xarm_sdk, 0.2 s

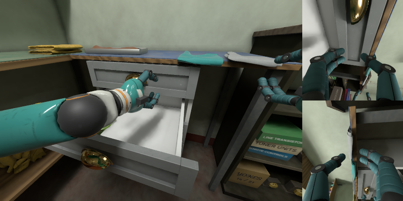R 509 -181 812, 98 17 7, 7 1 -100, 34, tips 0 -26 145, 12 25 146, -12 25 146. L 509 118 736, 96 -26 -12, 12 0 99, 38, tips 0 28 145, 12 -27 146, -12 -27 147. Base. Head 17 29. Camera 175 27 874, 84 26 -48, 29 -96 0
right.set_servo_cartesian([509.2, -180.7, 812.1, -86.2, -0.2, -79.9])
right.set_gripper_position(230)
right.move_thumb(0.0, -26.1, 145.2)
right.move_index(11.5, 24.8, 146.4)
right.move_middle(-11.5, 25.3, 146.4)
left.set_servo_cartesian([508.7, 118.2, 736.3, 96.8, 1.5, 75.0])
left.set_gripper_position(257)
left.move_thumb(0.0, 28.2, 145.3)
left.move_index(11.5, -27.1, 146.4)
left.move_middle(-11.5, -26.8, 146.6)
base.move(0.0, 0.0, 0.0)
head.move(17.1, 28.6)

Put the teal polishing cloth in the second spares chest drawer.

right.set_gripper_position(231)
right.move_thumb(0.0, -26.2, 145.2)
right.move_index(11.5, 24.9, 146.4)
right.move_middle(-11.5, 25.4, 146.3)
left.set_servo_cartesian([511.6, 88.6, 749.3, 91.1, 0.3, 74.5])
left.set_gripper_position(258)
left.move_thumb(0.0, 28.5, 145.3)
left.move_index(11.5, -27.1, 146.3)
left.move_middle(-11.5, -26.8, 146.5)
base.move(0.0, -0.1, 0.0)
